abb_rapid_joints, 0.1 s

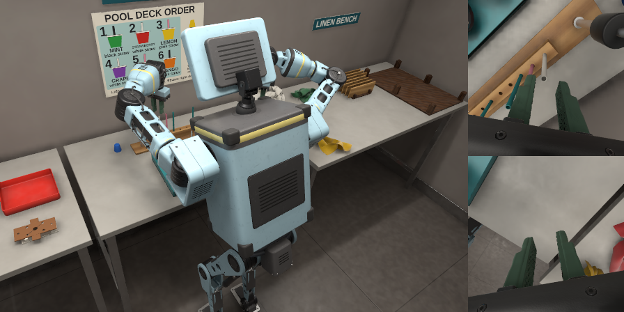R joints 139 71 -93 126 112 -103 10, 351 -322 275, 0 0 -100, 74 -68 0, 26. L joints 123 13 -102 62 -74 88 -10, 599 93 195, 0 0 -100, 84 54 0, 26. Torso joints 458. Base. Camera -671 648 1086, 59 -49 -64, -58 -81 9
T_ROB_R: MoveAbsJ [138.9,70.9,-93.4,126.0,111.9,-103.2,10.0], vmax, fine, tool0;
T_ROB_R: g_MoveTo 26.0;
T_ROB_L: MoveAbsJ [123.4,13.4,-102.4,62.5,-74.2,87.8,-10.0], vmax, fine, tool0;
T_ROB_L: g_MoveTo 25.9;
Set_torso [458.3];
Set_base [0.0,0.0,0.0];

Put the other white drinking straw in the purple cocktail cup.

T_ROB_R: MoveAbsJ [138.4,79.0,-92.0,124.6,109.5,-108.0,1.1], vmax, fine, tool0;
T_ROB_L: MoveAbsJ [122.5,12.3,-102.6,60.6,-74.6,87.4,-10.3], vmax, fine, tool0;
Set_base [0.0,-0.1,0.0];
